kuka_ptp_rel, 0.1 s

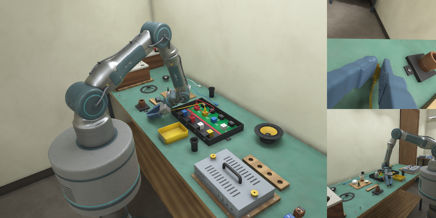R joints 7 62 102 49 65 0, 452 121 26, -38 73 -56, 79 57 21, 10. Torso joints 253. Base. Camera -368 -791 784, 62 60 -51, 65 -75 -10

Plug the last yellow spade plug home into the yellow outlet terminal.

PTP_REL {A1 0.67, A2 -2.22, A3 1.05, A4 -0.76, A5 0.81, A6 0.46}
GRIP(0.3)
